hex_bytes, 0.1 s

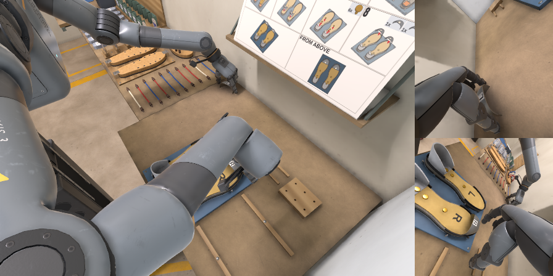R 71 556 318, 27 96 2, -40 10 91, 53, tips 16 -1 124, 28 94 125, 6 44 74, -13 40 66. L 54 655 796, 15 98 16, -79 2 61, 58, tips 17 5 124, 28 -96 127, 6 -44 75, -13 -40 67. Base. Camera 1529, -5 79 60, 100 6 0

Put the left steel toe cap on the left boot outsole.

8008008008008008007198008008008008008008008008008008008008008008008008008006D2800800800800800800800800800800800800800800800
